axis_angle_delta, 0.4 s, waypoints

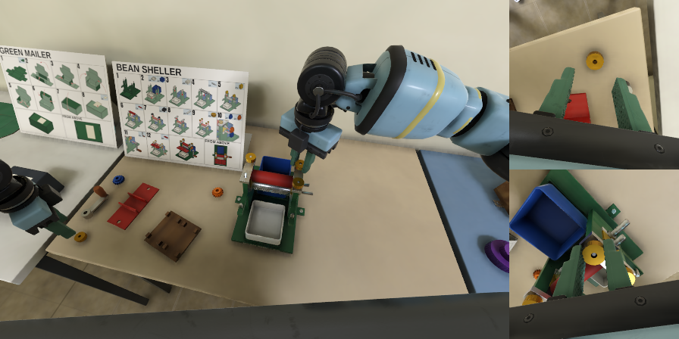R 491 -127 975, 0 0 -100, -73 -69 0, 22. L 410 437 876, 0 -1 -100, 71 71 0, 44. Base. Head -3 50. Camera 171 -4 1347, 64 -3 -77, -5 -100 0

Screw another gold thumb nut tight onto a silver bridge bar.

right position: 0.0 0.1 0.0; rotation: 0.00 0.00 -1.00 46.7; gripper: 0.0
left position: 0.0 0.0 0.0; rotation: -0.02 0.16 -0.99 0.5
base: 0.0 0.0 0.0
